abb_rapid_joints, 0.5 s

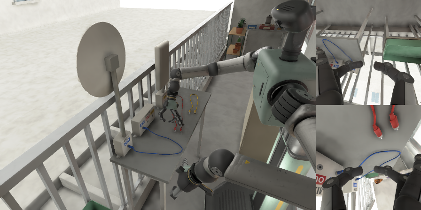R joints 55 37 -58 85 -71 -4 -34, 580 -92 81, 9 56 -83, -93 33 13, 23, tips 0 -21 129, 23 103 129, 0 19 131, -23 103 129. L joints 108 100 -114 125 -56 0 5, 443 400 169, 43 -29 -86, 34 93 -14, 22, tips 0 21 129, 23 -101 131, 0 -19 131, -23 -103 129. Torso joints 759. Base. Camera 386 882 866, 21 -81 -55, -97 -23 -3
T_ROB_R: MoveAbsJ [54.9,37.1,-57.8,85.4,-70.8,-4.3,-33.5], vmax, fine, tool0;
T_ROB_R: g_MoveTo 22.6;
T_ROB_R: Set_thumb [0.0,-20.9,128.8];
T_ROB_R: Set_index [23.0,102.6,128.8];
T_ROB_R: Set_middle [0.0,19.4,130.5];
T_ROB_R: Set_ring [-23.0,102.8,128.7];
T_ROB_L: MoveAbsJ [108.2,100.1,-113.8,124.7,-56.2,-0.4,5.2], vmax, fine, tool0;
T_ROB_L: g_MoveTo 22.3;
T_ROB_L: Set_thumb [0.0,20.6,128.8];
T_ROB_L: Set_index [23.0,-100.9,130.8];
T_ROB_L: Set_middle [0.0,-19.3,130.9];
T_ROB_L: Set_ring [-23.0,-102.8,129.0];
Set_torso [758.8];
Set_base [0.0,0.0,0.0];

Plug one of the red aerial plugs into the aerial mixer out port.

T_ROB_R: MoveAbsJ [71.1,36.1,-82.9,78.7,-71.6,15.5,-61.2], vmax, fine, tool0;
T_ROB_R: g_MoveTo 23.1;
T_ROB_R: Set_thumb [0.0,-21.0,129.7];
T_ROB_R: Set_index [23.0,102.5,129.0];
T_ROB_R: Set_middle [0.0,19.5,130.7];
T_ROB_R: Set_ring [-23.0,102.9,128.6];
T_ROB_L: g_MoveTo 22.4;
T_ROB_L: Set_thumb [0.0,20.6,128.9];
T_ROB_L: Set_index [23.0,-102.8,128.8];
T_ROB_L: Set_ring [-23.0,-102.0,129.7];
